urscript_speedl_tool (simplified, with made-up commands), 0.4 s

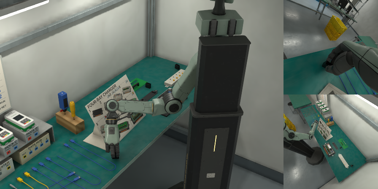R -142 1387 1611, 0 100 0, 1 0 -100, 15, tips 20 37 150, 31 71 151, 8 72 151, -13 48 79. Base. Camera 1428, 0 53 85, 100 0 0

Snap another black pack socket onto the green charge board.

speedl(in_tool([0.000, 0.000, 0.000, 0.00, 0.00, 0.00]), a=5)
rq_move(255)
set_thumb([0.012, 0.093, -0.041])
set_index([-0.007, -0.047, -0.019])
set_middle([-0.002, -0.043, -0.021])
set_ring([0.000, 0.000, -0.013])
set_base([0.000, 0.000, 0.000])
